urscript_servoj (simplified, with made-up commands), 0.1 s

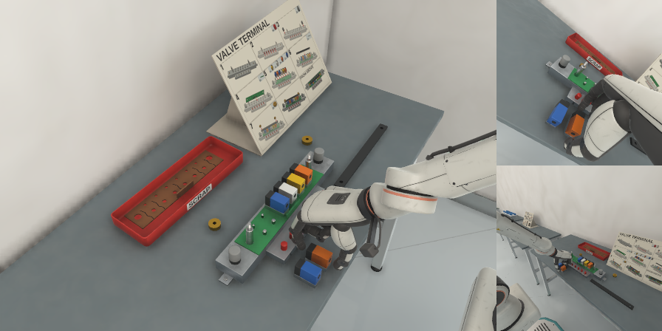R joints -6 -8 145 -45 10 48, 491 44 860, 0 0 -100, 100 -7 0, 43, tips 21 22 176, 21 111 178, 9 62 106, -14 57 94, -31 55 84. Torso joints 449. Base. Camera 306 631 1695, 38 -61 -69, -86 -51 -1
servoj([-0.1010, -0.1379, 2.5333, -0.7903, 0.1659, 0.8368])
rq_move(174)
set_thumb([0.021, 0.022, 0.176])
set_index([0.021, 0.111, 0.178])
set_middle([0.009, 0.062, 0.106])
set_ring([-0.014, 0.057, 0.094])
set_little([-0.031, 0.055, 0.084])
set_torso([0.449])
set_base([0.000, 0.000, 0.0000])

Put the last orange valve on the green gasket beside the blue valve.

rq_move(189)
set_thumb([0.021, 0.028, 0.176])
set_index([0.021, 0.106, 0.178])
set_little([-0.030, 0.055, 0.085])
